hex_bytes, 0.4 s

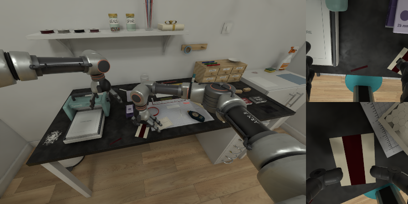R -58 539 447, 2 100 0, 97 -2 -23, 35, tips 0 -28 128, 23 102 129, 0 25 130, -23 102 130. L -256 392 489, 0 100 0, 98 0 21, 126, tips 0 76 145, 23 -74 147, 0 -74 147, -23 -74 147. Camera 571, 0 62 79, 100 0 0

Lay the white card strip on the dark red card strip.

A609706168047EEB0EB8A800800800800800800800800800800800800800800800800800800000800800800800800800800800800800800800
